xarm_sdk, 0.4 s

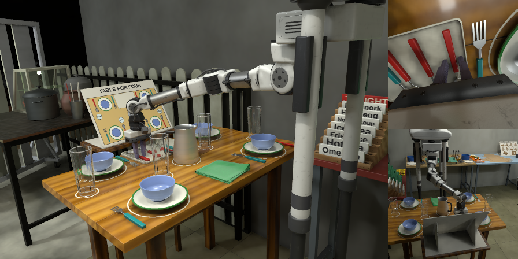R 883 160 759, 1 0 -100, -3 100 0, 25. Base. Camera -231 838 1216, 71 -65 -27, -68 -73 -5
arm.set_servo_cartesian([882.7, 160.0, 759.2, 179.8, 0.3, -178.2])
arm.set_gripper_position(197)
base.move(0.0, 0.0, 0.0)

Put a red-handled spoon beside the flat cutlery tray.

arm.set_servo_cartesian([882.6, 160.0, 759.4, 179.8, 0.3, -178.2])
arm.set_gripper_position(4)
base.move(0.0, 0.1, 0.0)
